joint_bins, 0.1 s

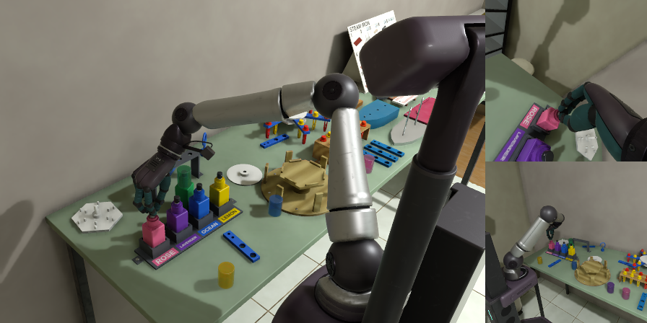R joints 38 45 62 88 1 56 -80, 531 142 140, 2 6 -100, -1 100 6, 2, tips 16 39 124, 24 54 125, 4 58 125, -10 43 56, -22 41 51. Torso joints 607. Base. Camera -188 667 880, 53 -63 -56, -74 -67 5

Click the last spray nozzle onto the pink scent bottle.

128 128 128 129 128 127 128 0 128 128 128 128 127 128 128 128 128 128 128 128 128 128 128 128 128 128 128
